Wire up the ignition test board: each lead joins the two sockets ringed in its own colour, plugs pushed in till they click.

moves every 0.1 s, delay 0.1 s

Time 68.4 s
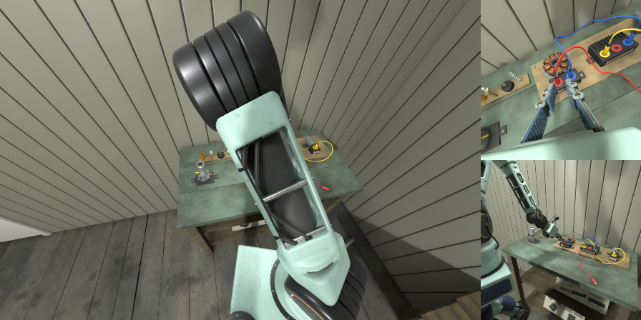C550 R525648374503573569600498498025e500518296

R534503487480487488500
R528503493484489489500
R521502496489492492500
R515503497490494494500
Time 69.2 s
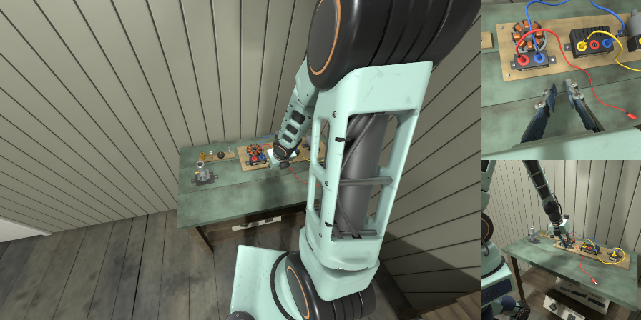C550 R546649366510592538594479528025e534509296

R519503495488492493500
R521503495486491492500
R528503493483488489500
R533503490480486487500
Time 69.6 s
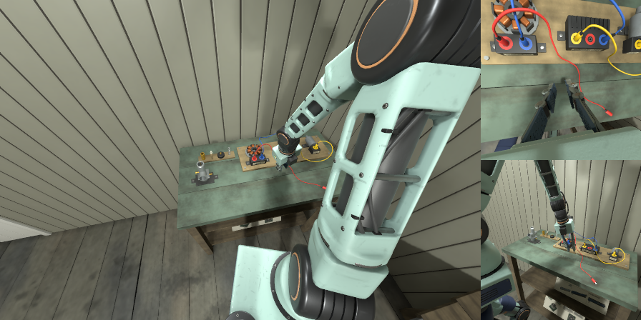C550 R555650364517596521586475544025e548511299

R535503489478485486500
R536502489478485485500
R535502488478485485500
R535502487478485485500
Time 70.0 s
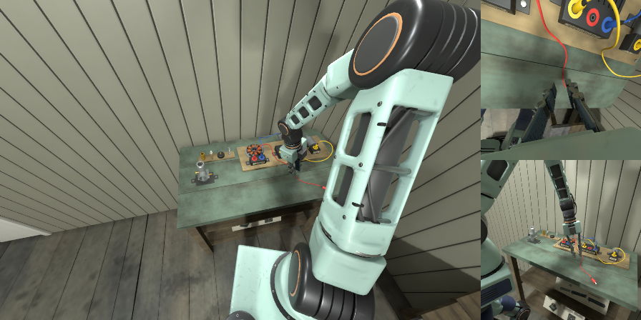C550 R570651359534594496569478569025e552517307

R535502487478485485500
R533503488480486486500
R531504488483488487500
R527505489487490491500
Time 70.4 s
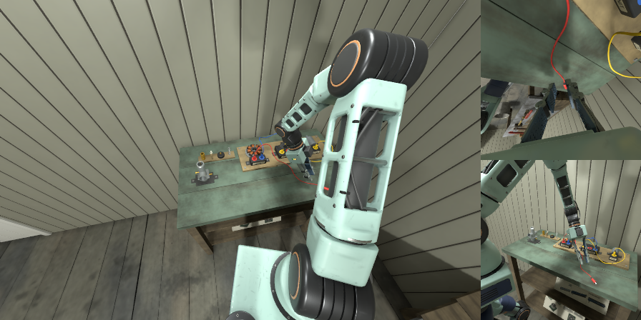C550 R585652354556580477548492587025e551526318

R522506490492494495500
R515506493
R507504497
R502501499500500499500
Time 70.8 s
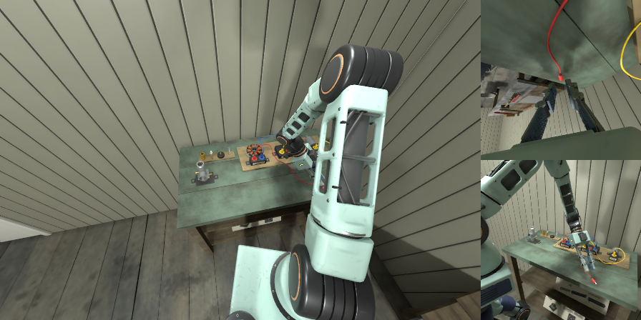C550 R595654349565571472539501592025e552530322

hold
hold
hold
R504505499501501500500
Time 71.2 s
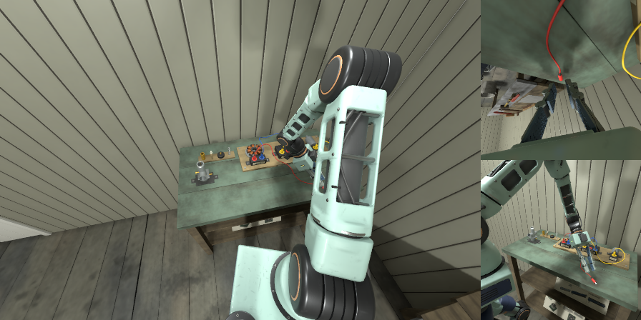C550 R595654349565570472539500592025e552531322

R509509498501503500500
R513513496500504500500
R513515495500504501500
R511514495500503501500
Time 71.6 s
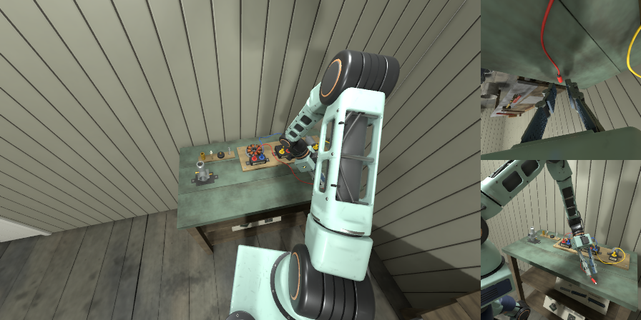C550 R599659348564571470543500590025e554534324

R508511496
R504505498
R502502499
hold
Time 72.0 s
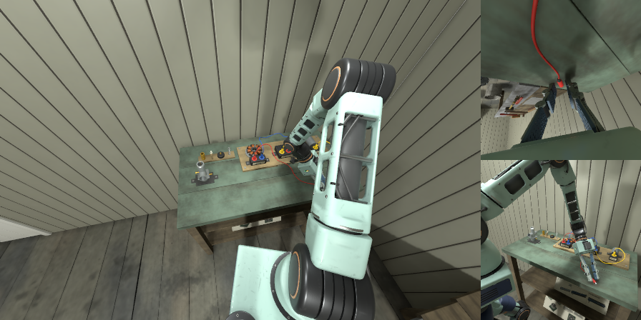C550 R602663346563571468545500589025e556536326

hold
hold
R499500500500500500475
hold
R500500500
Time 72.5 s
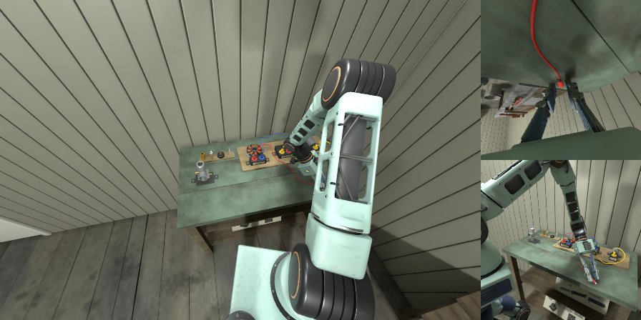C550 R602663346563571468545500589023e556536326

hold
hold
hold
hold
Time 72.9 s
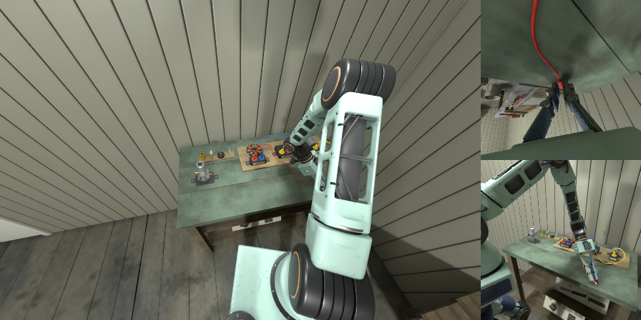C550 R602663346563571468545500589011e556536326

hold
R499491500
R498480500502501500500
R497469500505503503500
R495461499509506506500
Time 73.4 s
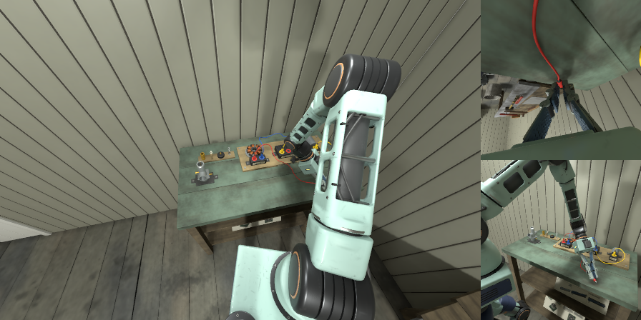C550 R601657346562572470545498589011e556530320

R493455500513509509500
R490452500516511511500
R489453500517512512500
R487453501518512512500
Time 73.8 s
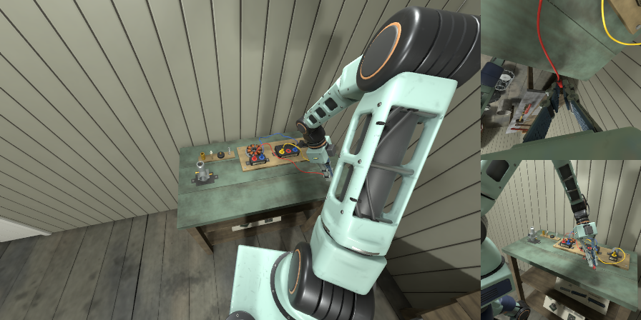C550 R598640346550584477556489582011e556516305

R484455503518512512500
R482458505517512512500
R478463509517511512500
R474471514518511512500
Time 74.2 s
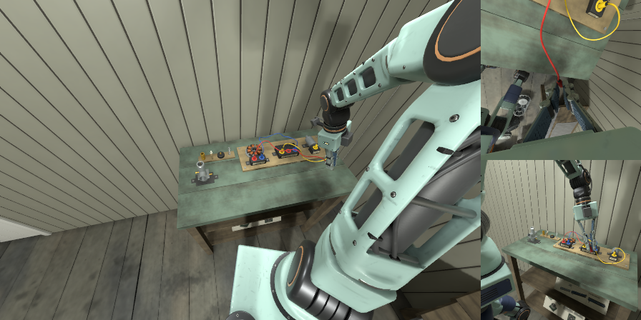C550 R592620347532595495572479566011e552503282

R471486520518512512500
R471502524518512513500
R475515527518511513500
R479522527518511512500
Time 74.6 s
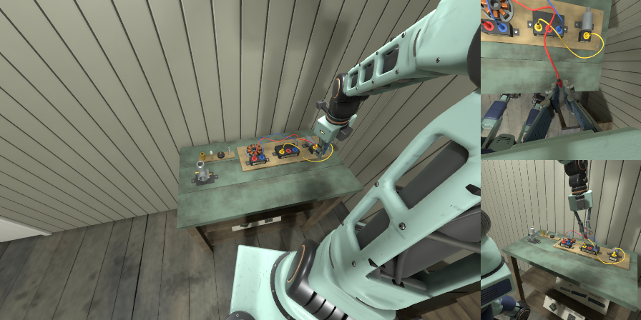C550 R580614356516597518586478546011e547500272

R483526527518511512500
R485529528518511512500
R488530529518511512500
R491530529518512512500
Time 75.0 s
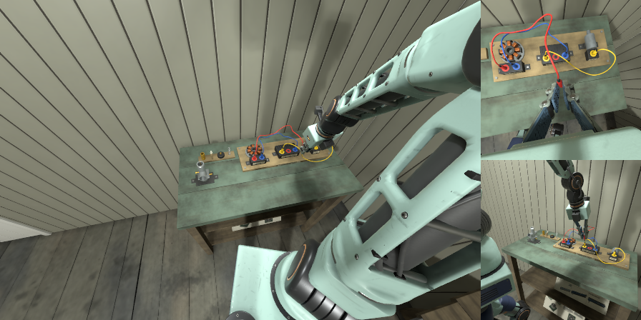C550 R571625368504591542596484525011e552502276

R494527531518512512500
R496523535518511511500e578540517
R498520537515508509500e564543521
R499521536511506507500e546541525
